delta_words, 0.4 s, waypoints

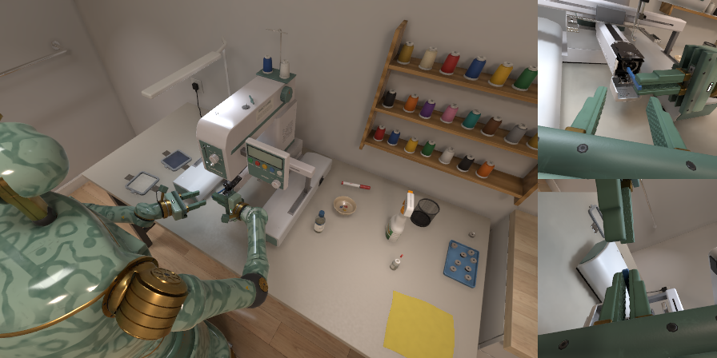R -222 861 689, -80 11 59, 2 -98 20, 7. L -283 853 676, 80 25 55, 57 -2 -82, 50. Base. Camera 1014, -1 74 67, 100 1 0

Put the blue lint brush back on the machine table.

R up 2 away 2 tipaway 0 close 6 L away 1 B500500500
